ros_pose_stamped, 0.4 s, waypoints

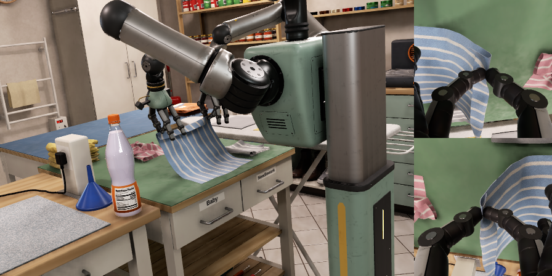R 544 -130 1024, 18 14 -97, -98 1 -18, 0, tips 0 -9 144, 23 78 145, 0 7 145, -23 78 145. L 544 109 1029, 17 -13 -98, 99 -2 17, 0, tips 0 12 146, 23 -78 145, 0 -3 148, -23 -87 141. Base. Camera -604 1096 1347, 67 -70 -24, -74 -67 -10
right_pose: {position: {x: 0.5442, y: -0.1302, z: 1.0237}, orientation: {x: -0.704, y: 0.701, z: -0.015, w: 0.114}}
right_gripper: {position: 0.0000}
right_thumb: {thumb_x: 0.0000, thumb_y: -0.0091, thumb_z: 0.1436}
right_index: {index_x: 0.0230, index_y: 0.0775, index_z: 0.1451}
right_middle: {middle_x: 0.0000, middle_y: 0.0071, middle_z: 0.1452}
right_ring: {ring_x: -0.0230, ring_y: 0.0775, ring_z: 0.1450}
left_pose: {position: {x: 0.5440, y: 0.1094, z: 1.0292}, orientation: {x: 0.713, y: 0.693, z: 0.013, w: 0.107}}
left_gripper: {position: 0.0000}
left_thumb: {thumb_x: 0.0000, thumb_y: 0.0117, thumb_z: 0.1456}
left_index: {index_x: 0.0230, index_y: -0.0779, index_z: 0.1450}
left_middle: {middle_x: 0.0000, middle_y: -0.0031, middle_z: 0.1476}
left_ring: {ring_x: -0.0230, ring_y: -0.0875, ring_z: 0.1410}
base: {forward: 0.0000, left: 0.0000, turn_left: 0.000}

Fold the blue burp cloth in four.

right_pose: {position: {x: 0.5889, y: -0.1306, z: 1.0055}, orientation: {x: -0.702, y: 0.702, z: -0.023, w: 0.121}}
right_thumb: {thumb_x: 0.0000, thumb_y: -0.0008, thumb_z: 0.1399}
right_index: {index_x: 0.0230, index_y: 0.0772, index_z: 0.1452}
right_middle: {middle_x: 0.0000, middle_y: -0.0061, middle_z: 0.1390}
right_ring: {ring_x: -0.0230, ring_y: 0.0780, ring_z: 0.1453}
left_pose: {position: {x: 0.5854, y: 0.1084, z: 1.0096}, orientation: {x: 0.712, y: 0.692, z: 0.020, w: 0.115}}
left_gripper: {position: 0.0004}
left_thumb: {thumb_x: 0.0000, thumb_y: -0.0011, thumb_z: 0.1400}
left_index: {index_x: 0.0230, index_y: -0.0776, index_z: 0.1452}
left_middle: {middle_x: 0.0000, middle_y: 0.0162, middle_z: 0.1373}
left_ring: {ring_x: -0.0230, ring_y: -0.0874, ring_z: 0.1410}
base: {forward: -0.0001, left: -0.0002, turn_left: 0.000}
